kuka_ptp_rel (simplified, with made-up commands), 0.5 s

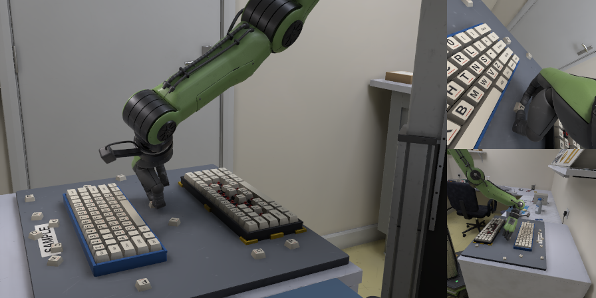R joints 17 29 42 -90 110, 311 -508 13, -18 16 -97, -66 -75 0, 4, tips 17 32 107, 18 58 108, 7 43 71, -10 40 63. Torso joints 930. Base. Camera 1012 -25 364, -86 -42 -28, -44 90 1

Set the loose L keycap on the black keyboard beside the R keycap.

PTP_REL {A1 0.52, A2 0.42, A3 0.43, A4 -2.32, A5 -0.43}
GRIP(0.0)
SET_thumb({thumb_x 0.0, thumb_y 1.0, thumb_z -0.1})
SET_index({index_x 0.7, index_y -2.1, index_z -0.4})
SET_middle({middle_x 0.1, middle_y 0.1, middle_z -2.6})
SET_ring({ring_x 0.0, ring_y 1.0, ring_z -2.4})
